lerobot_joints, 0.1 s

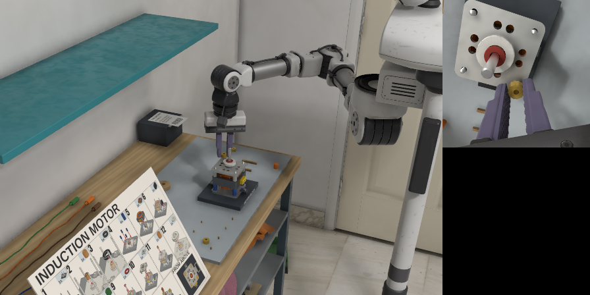R joints 64 95 -86 122 97 -91 -62, 650 -21 944, 0 1 -100, 87 49 0, 16. Torso joints 644. Base. Camera 102 1380 1733, 33 -83 -46, -93 -38 2
{"j1.pos": 64.2, "j2.pos": 95.0, "j3.pos": -86.0, "j4.pos": 121.6, "j5.pos": 96.6, "j6.pos": -90.6, "j7.pos": -61.8, "grip.pos": 14, "t1.pos": 644.5, "forward.pos": 0.0, "left.pos": 0.0, "turn_left.pos": 0.0}

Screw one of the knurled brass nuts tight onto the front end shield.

{"j1.pos": 64.2, "j2.pos": 94.6, "j3.pos": -86.5, "j4.pos": 121.8, "j5.pos": 95.9, "j6.pos": -90.3, "j7.pos": -61.6, "grip.pos": 7, "t1.pos": 644.5, "forward.pos": -0.1, "left.pos": 0.1, "turn_left.pos": 0.0}
